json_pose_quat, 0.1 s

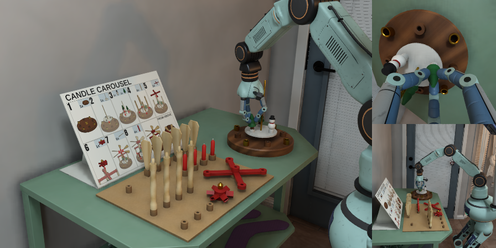R 496 -283 929, -6 -11 -99, 94 33 -9, 13, tips 0 -16 146, 12 7 147, -12 7 146. Base. Camera -200 1002 1436, 58 -74 -35, -79 -62 2
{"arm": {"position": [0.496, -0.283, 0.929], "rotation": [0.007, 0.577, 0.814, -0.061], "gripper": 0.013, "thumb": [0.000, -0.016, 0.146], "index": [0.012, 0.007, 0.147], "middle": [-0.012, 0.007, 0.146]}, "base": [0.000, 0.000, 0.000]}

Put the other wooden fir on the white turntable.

{"arm": {"position": [0.496, -0.283, 0.926], "gripper": 0.000, "thumb": [0.000, -0.009, 0.143], "index": [0.004, -0.001, 0.142], "middle": [-0.006, 0.004, 0.143]}}
